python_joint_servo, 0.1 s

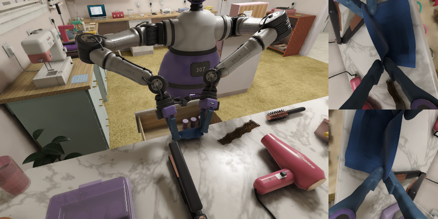R joints 96 57 -114 113 54 -46 -24, 549 -254 221, 57 17 -80, 81 7 59, 2. L joints 102 -7 -123 86 53 -44 -157, 542 -136 221, 60 -33 -73, -78 -1 -63, 2. Torso joints 132. Camera 971 -383 694, -78 16 -61, 23 97 -3
right.servo_j([1.674, 1.003, -1.988, 1.975, 0.937, -0.807, -0.418])
right.gripper.move(0.002)
left.servo_j([1.786, -0.118, -2.140, 1.501, 0.931, -0.766, -2.732])
left.gripper.move(0.002)
torso.move(0.132)

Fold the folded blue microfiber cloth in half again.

right.servo_j([1.662, 0.980, -1.978, 1.931, 0.930, -0.785, -0.423])
right.gripper.move(0.000)
left.servo_j([1.777, -0.122, -2.151, 1.454, 0.945, -0.738, -2.773])
left.gripper.move(0.003)
